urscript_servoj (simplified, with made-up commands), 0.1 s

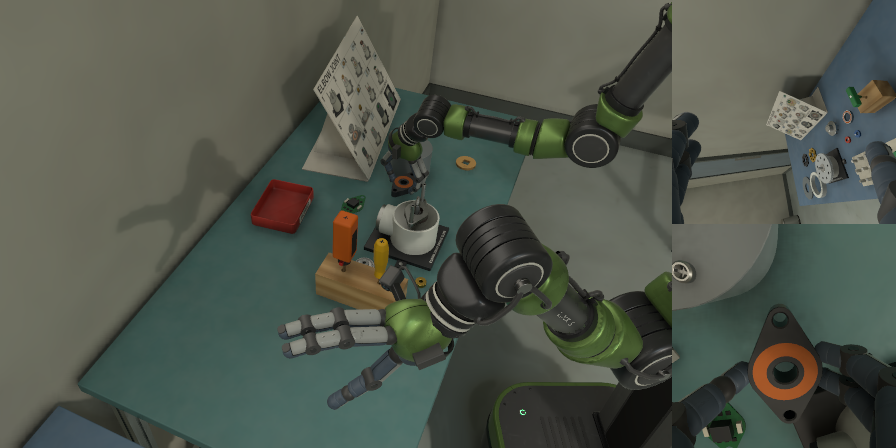R joints 25 9 78 -10 -52 -163, 528 -443 877, -4 3 -100, -79 62 5, 47, tips 0 -32 144, 12 32 146, -12 31 146. L joints 15 30 111 0 -109 0, 718 390 1312, 92 25 -32, -31 -8 -95, 126, tips 0 75 145, 12 -74 147, -12 -74 147. Torso joints 777. Base. Camera 698 749 1888, 0 -72 -70, -100 -1 0
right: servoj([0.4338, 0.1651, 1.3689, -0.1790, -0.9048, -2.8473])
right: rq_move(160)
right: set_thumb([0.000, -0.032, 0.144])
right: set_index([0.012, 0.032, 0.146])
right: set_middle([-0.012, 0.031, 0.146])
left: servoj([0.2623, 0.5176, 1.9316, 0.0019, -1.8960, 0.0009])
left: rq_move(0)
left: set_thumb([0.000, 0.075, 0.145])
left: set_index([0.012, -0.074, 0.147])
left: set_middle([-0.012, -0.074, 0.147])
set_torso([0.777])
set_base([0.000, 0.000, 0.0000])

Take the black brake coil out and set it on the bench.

right: servoj([0.4311, 0.1785, 1.2624, -0.2183, -0.8108, -2.7903])
right: rq_move(190)
right: set_thumb([0.000, 0.006, 0.128])
right: set_index([0.012, 0.000, 0.135])
right: set_middle([-0.012, -0.001, 0.135])
left: servoj([0.2629, 0.5167, 1.9328, 0.0020, -1.8958, 0.0007])
set_base([0.000, 0.000, 0.0003])
